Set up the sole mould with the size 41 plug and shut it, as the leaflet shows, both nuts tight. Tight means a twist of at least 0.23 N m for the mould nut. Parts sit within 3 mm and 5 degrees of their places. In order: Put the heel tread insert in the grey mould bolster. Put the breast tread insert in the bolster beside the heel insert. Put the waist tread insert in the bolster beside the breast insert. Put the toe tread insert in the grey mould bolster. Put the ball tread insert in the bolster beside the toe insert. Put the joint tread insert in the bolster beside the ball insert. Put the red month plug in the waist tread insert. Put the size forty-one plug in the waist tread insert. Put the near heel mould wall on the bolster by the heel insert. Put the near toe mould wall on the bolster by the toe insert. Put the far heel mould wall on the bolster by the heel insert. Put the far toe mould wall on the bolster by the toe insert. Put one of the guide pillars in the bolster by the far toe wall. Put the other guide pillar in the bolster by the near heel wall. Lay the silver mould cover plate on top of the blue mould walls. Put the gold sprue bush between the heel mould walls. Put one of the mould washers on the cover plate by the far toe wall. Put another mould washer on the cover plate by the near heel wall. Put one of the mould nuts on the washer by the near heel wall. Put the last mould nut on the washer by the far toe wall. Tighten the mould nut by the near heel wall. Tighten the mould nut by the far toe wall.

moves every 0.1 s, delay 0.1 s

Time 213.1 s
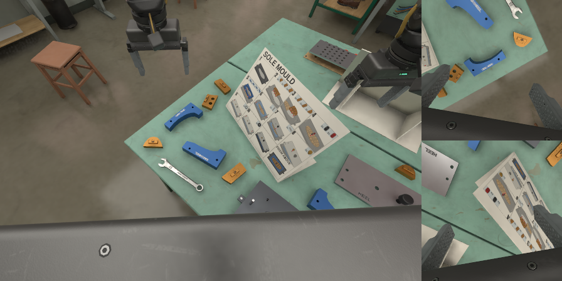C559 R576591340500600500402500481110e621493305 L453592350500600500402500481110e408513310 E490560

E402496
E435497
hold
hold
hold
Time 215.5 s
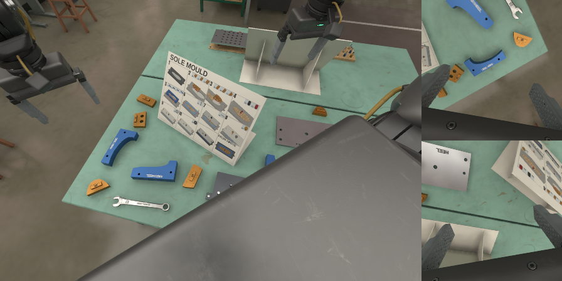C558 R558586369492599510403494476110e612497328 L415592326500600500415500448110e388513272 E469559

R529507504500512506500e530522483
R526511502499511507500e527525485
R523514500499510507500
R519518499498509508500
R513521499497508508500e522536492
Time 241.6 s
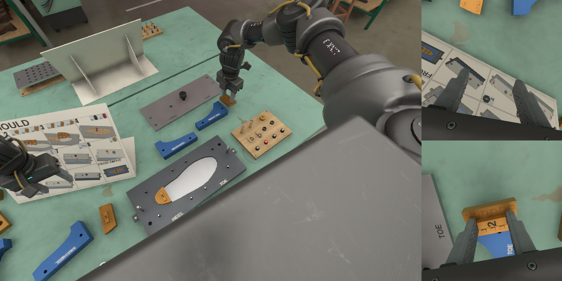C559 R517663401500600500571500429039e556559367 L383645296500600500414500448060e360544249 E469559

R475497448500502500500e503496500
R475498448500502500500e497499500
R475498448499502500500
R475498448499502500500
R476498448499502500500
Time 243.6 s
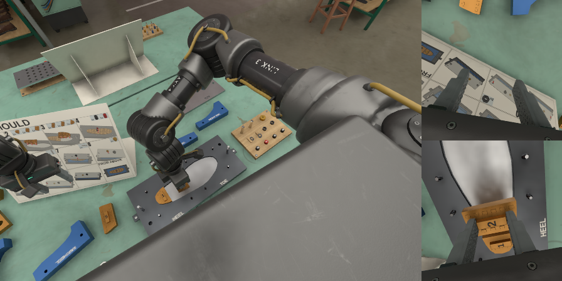C558 R472660304501600500560500420039e502565350 L383646296500600500414500448060e361544249 E469559

hold
hold
hold
R499510500
R499520500
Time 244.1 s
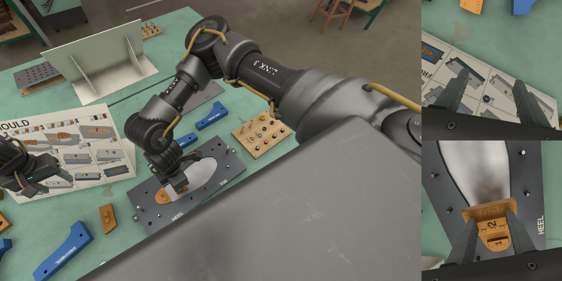C558 R472660304500600500560499420039e502566349 L383646296500600500414500448060e360544249 E469559

R500524500501500500500
R500519501
R500511500
hold
hold
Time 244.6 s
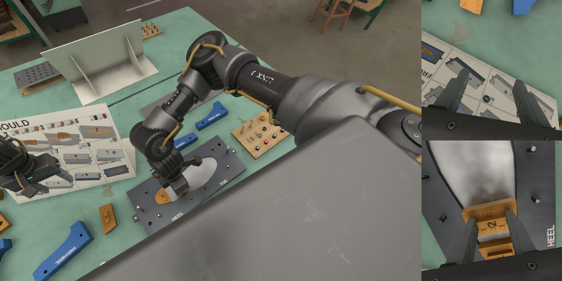C558 R472669304500600500560500420039e502573348 L383646296500600500414500448060e360544249 E469559

hold
R497500497
R494501495
R490501492
R488500492
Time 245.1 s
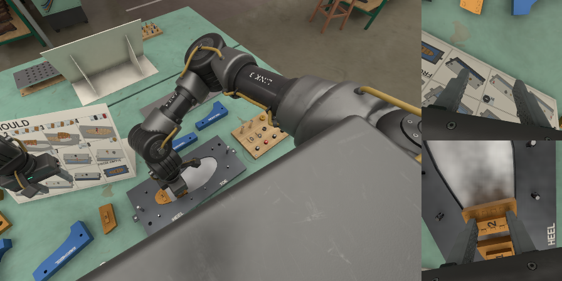C559 R470670302500600500560500420039e500573346 L383646296500600500414500448060e360544249 E469559

R490500493
R493500496
R497500498
R499500499500500500510
R500500500500500500509
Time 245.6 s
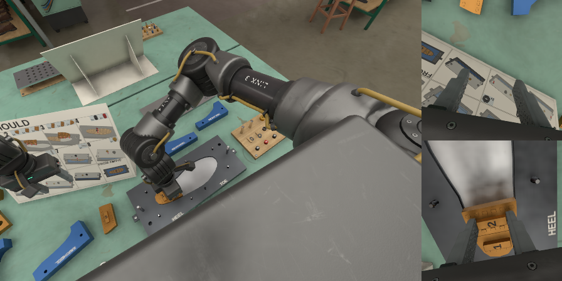C558 R467670300501600500560500420039e497574344 L383646296500600500414500448060e360544249 E469559

hold
hold
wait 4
E508500
E532500
E565499
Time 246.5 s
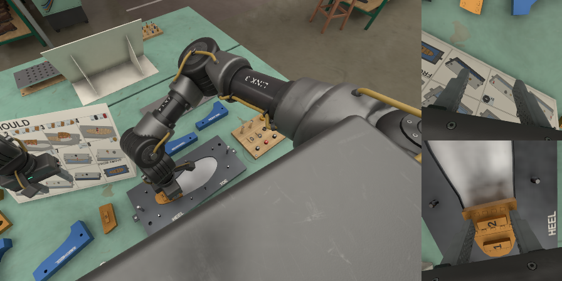C558 R468670300501600500559500419048e499574344 L384646298500600500414500450060e361544251 E470559

E596499
E614498
E614498
E595498
E562499
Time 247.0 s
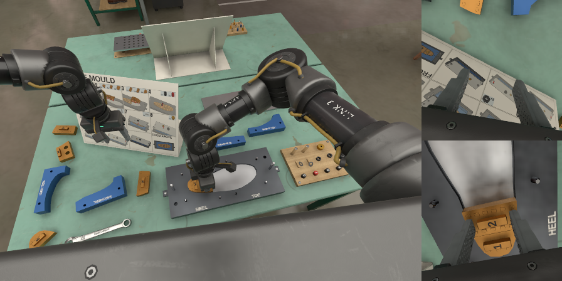C558 R501670309501600500517500401048e548574334 L424646343500600500400500493060e383544312 E496559

hold
hold
hold
hold
hold
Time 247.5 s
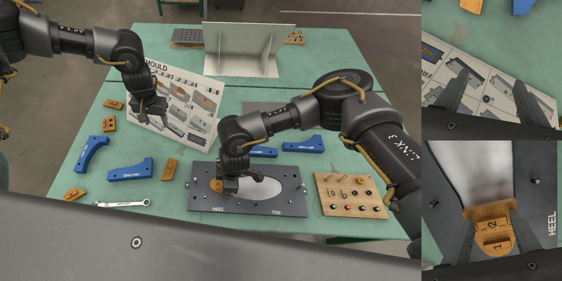C558 R517670307501600500496500400048e568574321 L450646357500600500401500515060e402544336 E509559

hold
R500492500 L492502502500504500497
R502484499 L482504506500508500500
R511480499 L466507512500516500500
R523482497e521484502 L452510516500522500500
R538484497e537483500 L442512520500527500500
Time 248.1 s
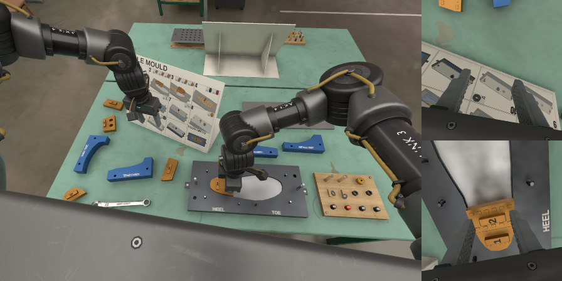C558 R521663307501600500496500400048e573568322 L438648361500600500406500534057e396545333 E509559

R550487495e549485496 L439513521501529500500e472508485
R557489494e557487491 L439513522501530500500e472514484
R557489494e558487487 L439513521501530500500e478514487
R556489494e559487483 L438513521501530500500e484514490
R556489494e559486478 L439514521501529501500e491516494
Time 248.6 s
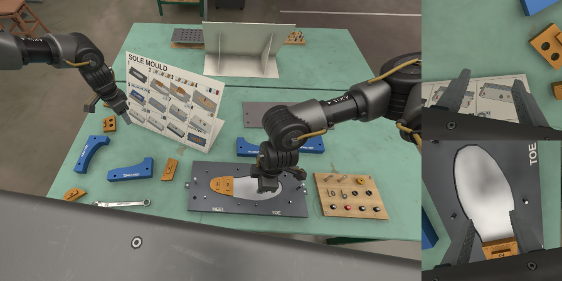C558 R547657305500600500496500400048e600561318 L406655372501600500435501576057e384551326 E509559

R557489494e560486473 L441516520501528501500e497520498
R557489495e560485467 L446517519501526501500e503521501
R557489495e558484462 L459516514500520501500e508521502
R557489494e554484458 L476511509500513501500
R557489494 L489505505
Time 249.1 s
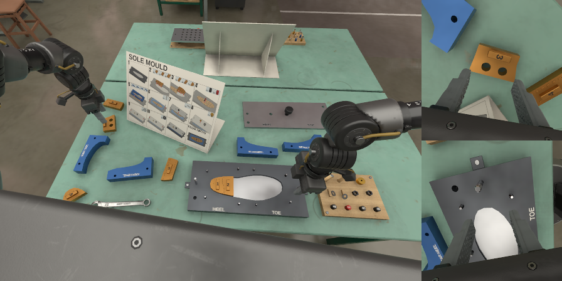C558 R573652303500600500496500400048e624555305 L384662379501600500466501594057e385559326 E509559

R556489494 L497501501501502500500
R555489494 L500500500
R552489494
R540492496500500500500
R527495498
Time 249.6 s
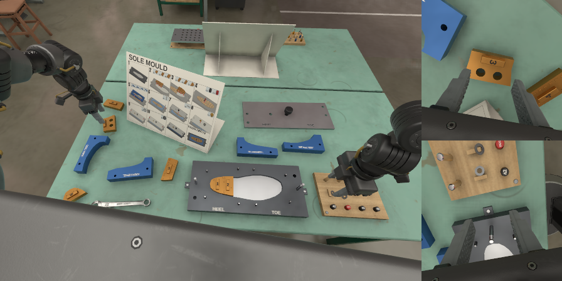C558 R600647300500600500496500400048e647550280 L382663380500600500470500595057e386561327 E509559

R513497499
hold
L500500500
hold
hold
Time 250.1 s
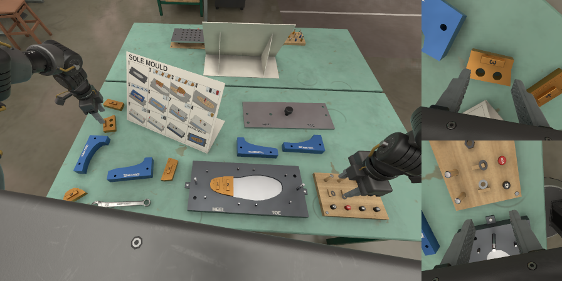C558 R605645300500600500496500400048e652549272 L382663380500600500470500595057e386561326 E509559

L498505499
L495513497
L493522496
L493526497
L495523498
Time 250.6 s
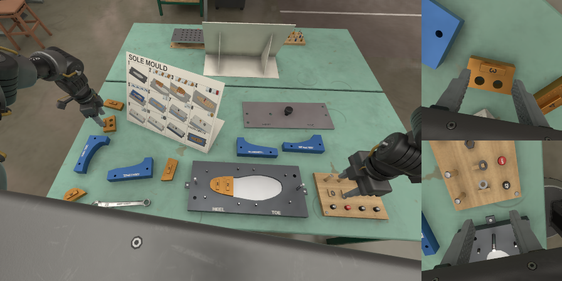C558 R605645300500600500496500400048e652549273 L380671379501600500470500595057e388567326 E509559

L498516499500500501500
L500508500
hold
R500500500
hold
L500499500500500500460
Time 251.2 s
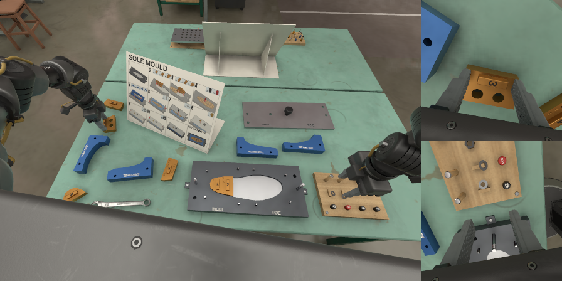C558 R605646300500600500496500400048e651549273 L379675378500600500470500595057e390570327 E509559

L500499500500500500460
L500500500500500500460
hold
L500500500500500500460
L500500499500500500490
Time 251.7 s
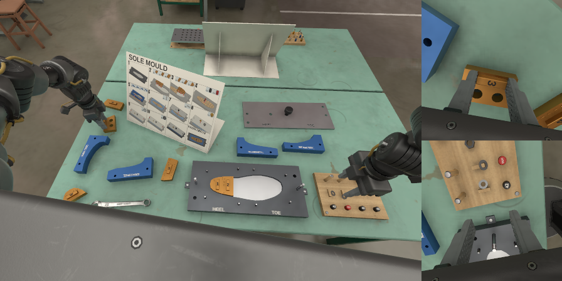C558 R605646300500600500496500400048e651549273 L379675378500600500470500595040e390570327 E509559

L500500499500500500490
L500500500500500500490
L500500500
hold
hold
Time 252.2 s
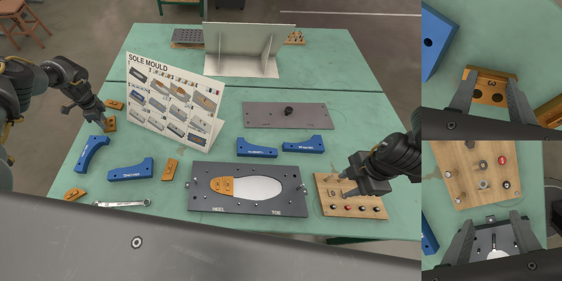C558 R605646300500600500496500400048e652549273 L379675378500600500470500595039e390570327 E509559

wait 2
L500491500
L500482500
L503473499
L508471495
L524476488500501500500
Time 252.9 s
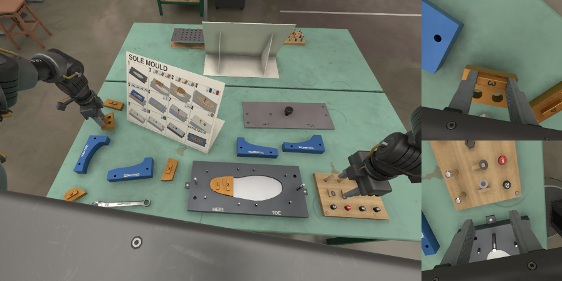C558 R605646300500600500496500400048e652549273 L381666378499600500470500595039e385563325 E509559

L541486480500503499500
L554494473499504499500
L559496471499504499500e497492499
L562497470500504500500
L563498469500505500500
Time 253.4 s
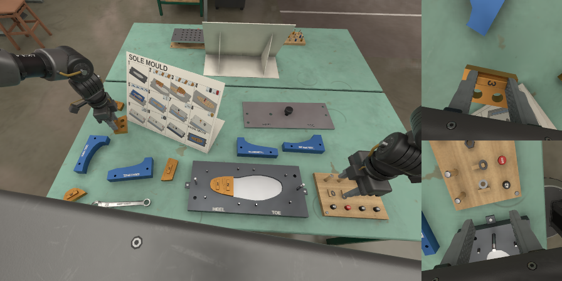C558 R605645300500600500496500400048e652549273 L406662366499600500475499597039e381557323 E509559

L562498469499505499500
L562498469499504499500e519501513
Re500496500 L561498470499504500500
L561498470500504500500
L562498470500504499500
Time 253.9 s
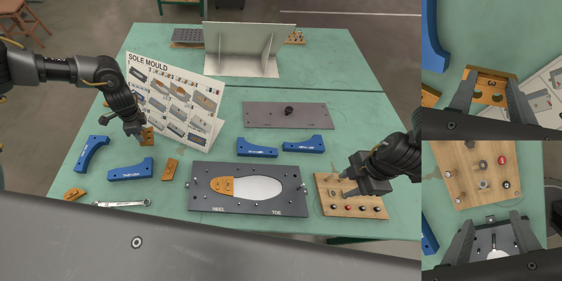C558 R605645300500600500496500400048e652548273 L437661351499600500483500598039e391558330 E509559

L562498469500504499500
L562498469499504500500e547508519
L561498470499505500500e553507518
L562498470499505500500e557506516
L561498469500504500500e559505513
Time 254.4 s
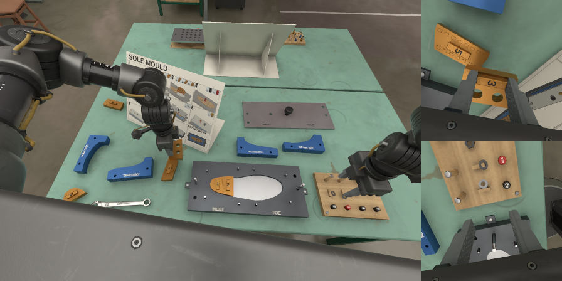C558 R605645300500600500496500400048e651548273 L468661336500600500490500600039e415563339 E509559

L562497469500504499500
L562497469500504499500
L561498469500504500500
L561498469500504500500e571498496
L561499470500505500500e572493491
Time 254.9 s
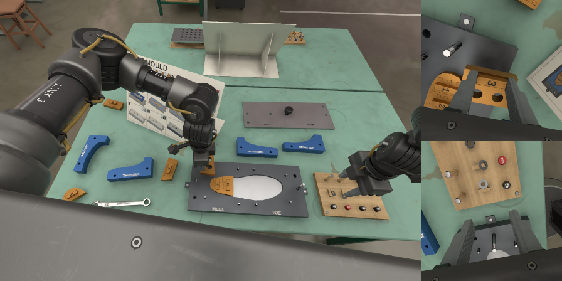C558 R605645300500600500496500400048e651548273 L499660321500600500497500600039e448565341 E509559

L561498470500505499500e569494486
L559498471500504499500e564499481
L554499473500503499500e556502479
L542499479500503499500e541503482
L526499486
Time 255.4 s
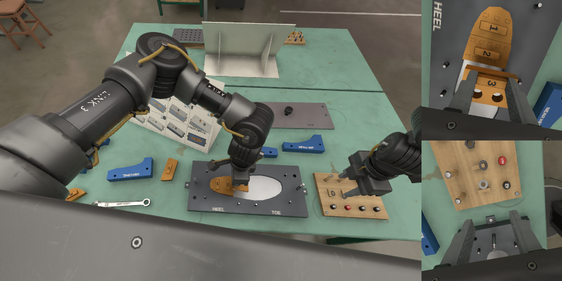C558 R605645300500600500496500400048e651548273 L526660308500600500504500600039e478565333 E509559

L513499493
hold
L500499500
hold
hold
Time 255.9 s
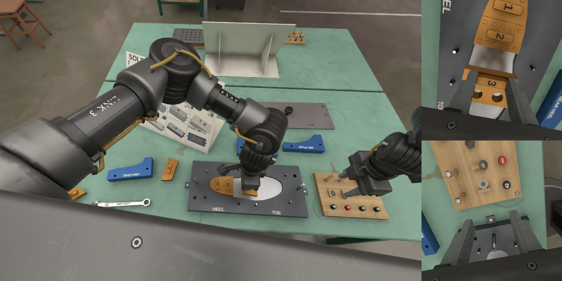C558 R605645300500600500496500400048e651548273 L530660307500600500504500600039e481565331 E509559

L499505500500501501500
L498511500
L498517500
L498520501
L499517501
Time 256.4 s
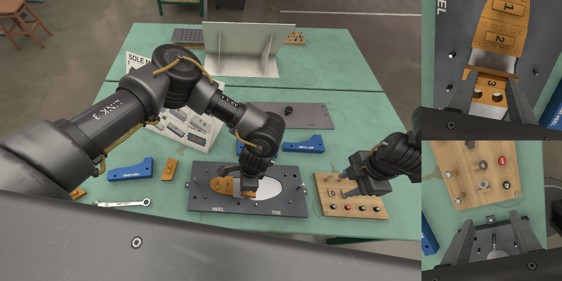C558 R605645300500600500496500400048e651548273 L529666307499600500505500600039e481569330 E509559

R500500500 L499511500
L500505500
hold
hold
hold
L494500500
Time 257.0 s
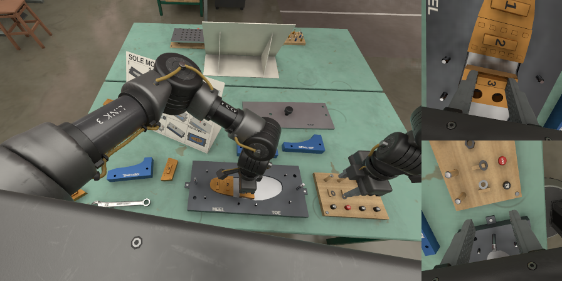C558 R605645300500600500496500400048e651548273 L529669307500600500505500600039e481572330 E509559

L488501500
L485501501
L487501501
L492500501
L497500499500500500510
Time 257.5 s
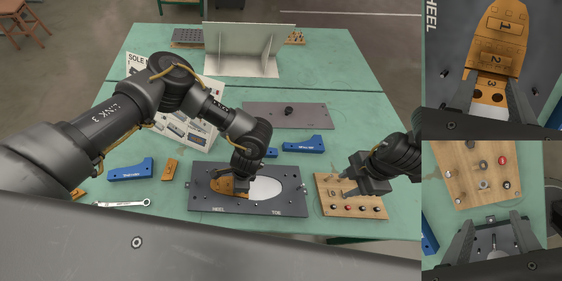C558 R605645300500600500496500400048e652548273 L524670307500600500505500600039e477572332 E509559

L500500499500500500509
L500500500
hold
hold
hold
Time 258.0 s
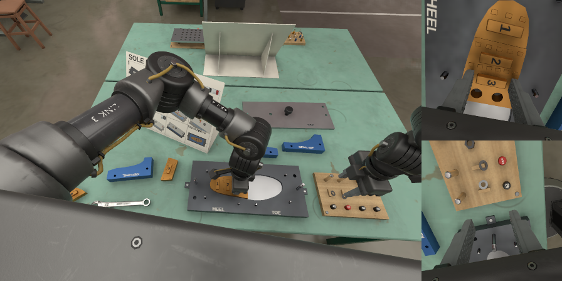C558 R605645300500600500496500400048e651548273 L524670307500600500505500600048e476573332 E509559

hold
L500493500
L500487500
L500483500
L499484499
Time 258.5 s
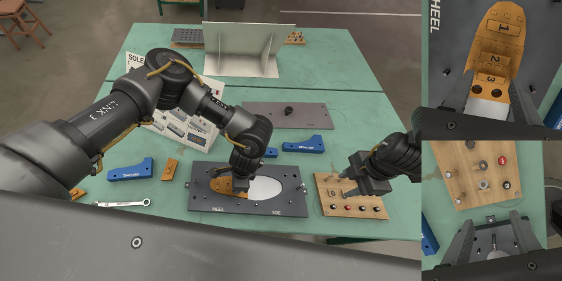C558 R605645300500600500496500400048e651548273 L524667307500600500505500600048e476571332 E509559

L499489500
hold
hold
hold
B498500505
B492500519
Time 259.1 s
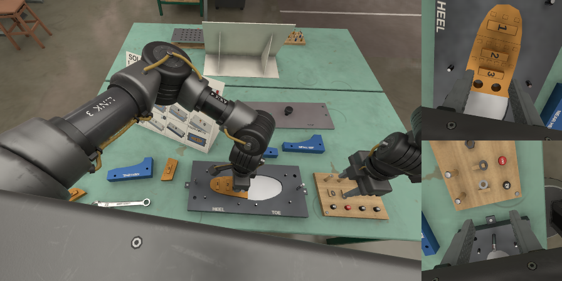C558 R605645300500600500496500400048e651548273 L524663307500600500505500600048e475568333 E509559

R499499500 B486500534
R497498499500500500500 B484499539
B486500532
B493500516
R503502500 B498500512
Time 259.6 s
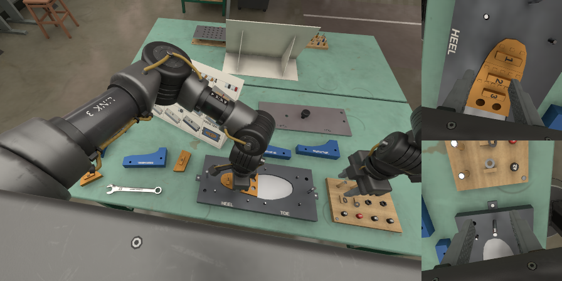C558 R605645300500600500496500400048e652548274 L524663307500600500505500600048e477568333 E509559

B501500523
R501501502 B501500534
B500500532
B500500517
hold
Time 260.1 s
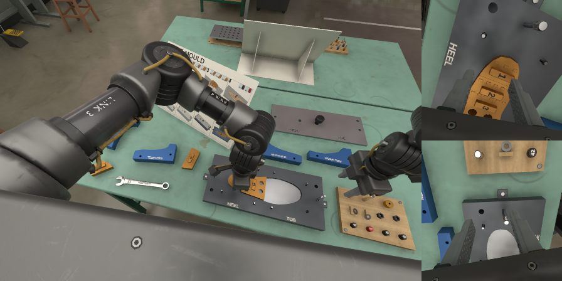C558 R605645300500600500496500400048e652548273 L524663307500600500505500600048e476568332 E509559

hold
R504502499 L504500499
hold
hold
hold
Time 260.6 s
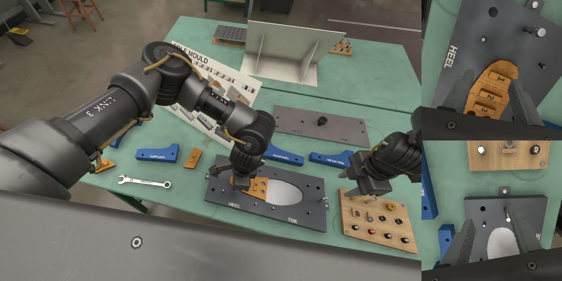C558 R605646300500600500496500400048e650548273 L523663307499600500505500600048e475568333 E509559

hold
hold
hold
hold
L492495501500497500510
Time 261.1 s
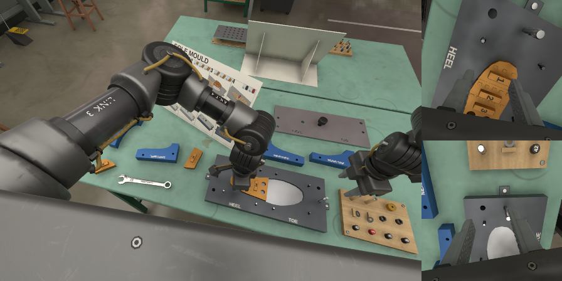C558 R605646300500600500496500400048e651548273 L524663307500600500505500600048e475568333 E509559

L484490503500493500500
L470484506500486500500e474483514
L456481509500480500500e465474517
L444483511500475500500e451480518
L437488511500472500500e441489516
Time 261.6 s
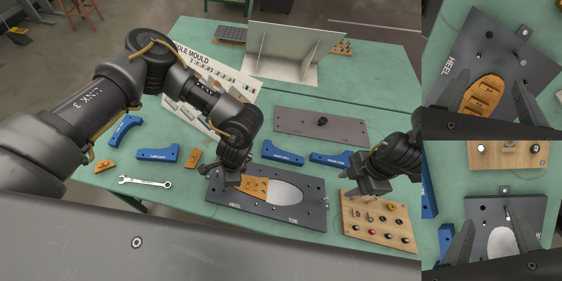C558 R605645300500600500496500400048e651548273 L510657310500600500483500599058e461560339 E509559

L435493512500471500500e435496512
L435495512499471500500e433494507
L436496512499471500500
L436496512500471500500
L436497512500471501500
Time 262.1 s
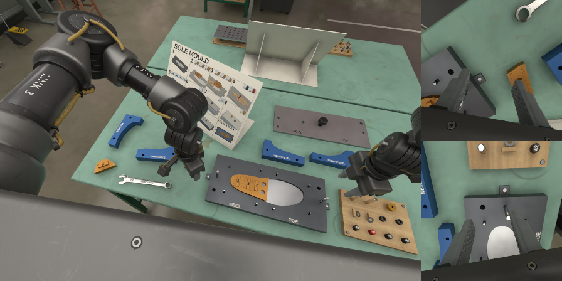C558 R605646300500600500496500400048e651548273 L481653315500600500442500581058e434558342 E509559

L436498511500471501500
L435500511500471500500
L435501512500471500500
L435503512500471500500
L437505512500471500500
